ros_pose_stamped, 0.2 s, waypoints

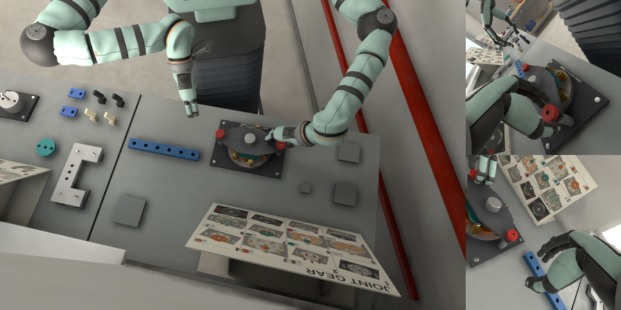R 385 -102 143, 0 0 -100, 100 -4 0, 35, tips 13 15 105, 20 64 105, 6 63 105. L 510 130 80, 0 0 -100, 36 93 0, 36, tips 12 -15 104, 20 -63 105, 5 -63 106. Base. Camera 851 -31 924, -36 2 -93, 13 99 -3
right_pose: {position: {x: 0.3848, y: -0.1023, z: 0.1429}, orientation: {x: -0.722, y: -0.692, z: 0.001, w: 0.000}}
right_gripper: {position: 0.0355}
right_thumb: {thumb_x: 0.0130, thumb_y: 0.0152, thumb_z: 0.1045}
right_index: {index_x: 0.0199, index_y: 0.0638, index_z: 0.1049}
right_middle: {middle_x: 0.0058, middle_y: 0.0627, middle_z: 0.1052}
left_pose: {position: {x: 0.5101, y: 0.1302, z: 0.0796}, orientation: {x: -0.185, y: -0.983, z: 0.001, w: 0.001}}
left_gripper: {position: 0.0357}
left_thumb: {thumb_x: 0.0124, thumb_y: -0.0150, thumb_z: 0.1043}
left_index: {index_x: 0.0199, index_y: -0.0633, index_z: 0.1052}
left_middle: {middle_x: 0.0051, middle_y: -0.0633, middle_z: 0.1056}
base: {forward: 0.0000, left: 0.0000, turn_left: 0.000}

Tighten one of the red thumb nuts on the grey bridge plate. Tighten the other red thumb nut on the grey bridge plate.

right_pose: {position: {x: 0.3845, y: -0.1016, z: 0.1422}, orientation: {x: -0.722, y: -0.692, z: 0.001, w: 0.000}}
right_gripper: {position: 0.0358}
right_thumb: {thumb_x: 0.0131, thumb_y: 0.0152, thumb_z: 0.1045}
right_index: {index_x: 0.0199, index_y: 0.0636, index_z: 0.1049}
right_middle: {middle_x: 0.0058, middle_y: 0.0628, middle_z: 0.1052}
left_pose: {position: {x: 0.5042, y: 0.1613, z: 0.1196}, orientation: {x: -0.183, y: -0.983, z: 0.000, w: 0.000}}
left_gripper: {position: 0.0362}
left_thumb: {thumb_x: 0.0123, thumb_y: -0.0152, thumb_z: 0.1043}
left_index: {index_x: 0.0198, index_y: -0.0631, index_z: 0.1051}
left_middle: {middle_x: 0.0052, middle_y: -0.0634, middle_z: 0.1056}
base: {forward: -0.0001, left: -0.0002, turn_left: 0.000}
